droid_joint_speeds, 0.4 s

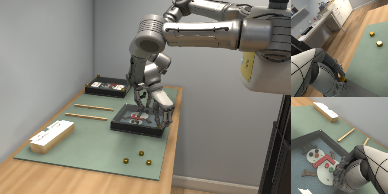R joints 88 60 -121 108 -137 22 -89, 527 -214 71, -19 17 -97, 96 24 -15, 5, tips 17 40 134, 26 61 136, 7 62 135, -11 44 71. L joints 91 9 -118 74 -55 78 27, 428 -22 67, 0 0 -100, 78 -63 0, 8, tips 17 -38 134, 26 -66 136, 6 -60 134, -11 -45 61. Torso joints 802. Base. Camera 353 1172 635, 12 -93 -35, -99 -15 6

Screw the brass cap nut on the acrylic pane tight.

[0.00, 0.00, 0.00, 0.00, 0.00, 0.00, 0.00, 0.88, 0.000, 0.000, 0.000, 0.000, 0.000, 0.000, 0.000, 0.000, 0.000, 0.000, 0.000, 0.000, 0.00, 0.01, 0.01, 0.00, 0.02, 0.00, 0.03, 0.92, -0.002, 0.042, 0.014, 0.005, -0.030, 0.011, 0.000, -0.012, 0.005, 0.000, 0.000, 0.000, 0.000, 0.000, 0.000, 0.000]
